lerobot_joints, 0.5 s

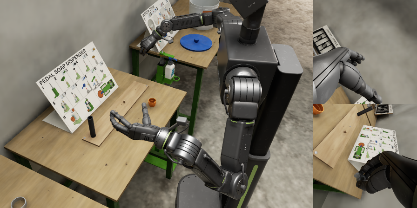R joints -10 77 -3 98 96 -35 -69, 490 -449 1033, 41 -24 -88, 57 82 4, 9, tips 13 27 105, 21 48 106, 5 49 105, -9 35 47, -18 35 42. L joints -2 31 48 131 86 -54 69, 424 366 1352, 55 -82 16, -83 -56 -6, 81, tips 13 10 103, 18 -89 104, 3 -89 105, -11 -90 102, -24 -88 86. Torso joints 869. Base. Camera 296 978 1934, 6 -74 -67, -99 -10 3
{"right_j1.pos": -9.6, "right_j2.pos": 76.5, "right_j3.pos": -3.2, "right_j4.pos": 97.6, "right_j5.pos": 96.1, "right_j6.pos": -35.2, "right_j7.pos": -68.7, "right_grip.pos": 12, "right_thumb_x.pos": 13.3, "right_thumb_y.pos": 26.6, "right_thumb_z.pos": 104.5, "right_index_x.pos": 20.5, "right_index_y.pos": 48.2, "right_index_z.pos": 105.8, "right_middle_x.pos": 5.0, "right_middle_y.pos": 48.7, "right_middle_z.pos": 105.1, "right_ring_x.pos": -8.6, "right_ring_y.pos": 35.5, "right_ring_z.pos": 46.8, "right_little_x.pos": -18.4, "right_little_y.pos": 35.1, "right_little_z.pos": 42.4, "left_j1.pos": -2.1, "left_j2.pos": 30.9, "left_j3.pos": 48.1, "left_j4.pos": 130.5, "left_j5.pos": 85.5, "left_j6.pos": -53.6, "left_j7.pos": 69.5, "left_grip.pos": 100, "left_thumb_x.pos": 12.6, "left_thumb_y.pos": 10.3, "left_thumb_z.pos": 103.3, "left_index_x.pos": 17.8, "left_index_y.pos": -89.0, "left_index_z.pos": 104.3, "left_middle_x.pos": 3.3, "left_middle_y.pos": -89.5, "left_middle_z.pos": 105.3, "left_ring_x.pos": -10.6, "left_ring_y.pos": -90.1, "left_ring_z.pos": 102.1, "left_little_x.pos": -23.7, "left_little_y.pos": -87.9, "left_little_z.pos": 85.7, "t1.pos": 869.4, "forward.pos": 0.0, "left.pos": 0.0, "turn_left.pos": 0.0}

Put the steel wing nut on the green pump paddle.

{"right_j1.pos": -7.3, "right_j2.pos": 75.9, "right_j3.pos": -4.8, "right_j4.pos": 97.4, "right_j5.pos": 94.9, "right_j6.pos": -35.9, "right_j7.pos": -68.0, "right_grip.pos": 0, "right_thumb_x.pos": 15.5, "right_thumb_y.pos": 41.6, "right_thumb_z.pos": 99.5, "right_index_x.pos": 18.4, "right_index_y.pos": 39.3, "right_index_z.pos": 102.5, "right_middle_x.pos": 5.2, "right_middle_y.pos": 41.3, "right_middle_z.pos": 102.2, "right_ring_x.pos": -8.8, "right_ring_y.pos": 34.8, "right_ring_z.pos": 47.4, "right_little_x.pos": -18.2, "right_little_y.pos": 35.1, "right_little_z.pos": 42.3, "left_j1.pos": -1.7, "left_j2.pos": 31.1, "left_j3.pos": 47.4, "left_j4.pos": 129.4, "left_j5.pos": 85.4, "left_j6.pos": -53.4, "left_j7.pos": 68.9, "left_grip.pos": 100, "left_thumb_x.pos": 12.6, "left_thumb_y.pos": 10.3, "left_thumb_z.pos": 103.3, "left_index_x.pos": 17.8, "left_index_y.pos": -89.0, "left_index_z.pos": 104.3, "left_middle_x.pos": 3.3, "left_middle_y.pos": -89.5, "left_middle_z.pos": 105.3, "left_ring_x.pos": -10.6, "left_ring_y.pos": -90.1, "left_ring_z.pos": 102.1, "left_little_x.pos": -23.7, "left_little_y.pos": -87.9, "left_little_z.pos": 85.7, "t1.pos": 869.4, "forward.pos": -82.0, "left.pos": -103.2, "turn_left.pos": 0.1}
